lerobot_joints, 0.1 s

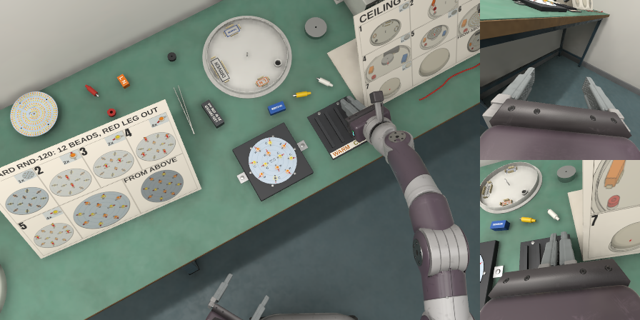R joints -6 54 7 66 78 17 89, 738 -59 838, 70 35 -62, 45 -89 1, 7. L joints 71 46 48 123 -91 -70 143, 289 205 738, 82 -51 -26, -53 -85 2, 94. Torso joints 549. Base. Camera 238 216 2218, 25 0 -97, -2 -100 0
{"right_j1.pos": -5.6, "right_j2.pos": 54.1, "right_j3.pos": 6.9, "right_j4.pos": 65.5, "right_j5.pos": 78.0, "right_j6.pos": 16.7, "right_j7.pos": 88.6, "right_grip.pos": 8, "left_j1.pos": 70.6, "left_j2.pos": 46.2, "left_j3.pos": 47.9, "left_j4.pos": 122.6, "left_j5.pos": -90.7, "left_j6.pos": -70.3, "left_j7.pos": 142.7, "left_grip.pos": 100, "t1.pos": 548.6, "forward.pos": 0.0, "left.pos": 0.0, "turn_left.pos": 0.0}

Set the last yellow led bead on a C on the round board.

{"right_j1.pos": -8.5, "right_j2.pos": 47.0, "right_j3.pos": 12.8, "right_j4.pos": 68.8, "right_j5.pos": 86.9, "right_j6.pos": 13.2, "right_j7.pos": 82.5, "right_grip.pos": 8, "left_j1.pos": 70.7, "left_j2.pos": 46.2, "left_j3.pos": 47.9, "left_j4.pos": 122.6, "left_j5.pos": -90.7, "left_j6.pos": -70.3, "left_j7.pos": 142.7, "left_grip.pos": 100, "t1.pos": 548.6, "forward.pos": -0.1, "left.pos": 0.0, "turn_left.pos": 0.0}
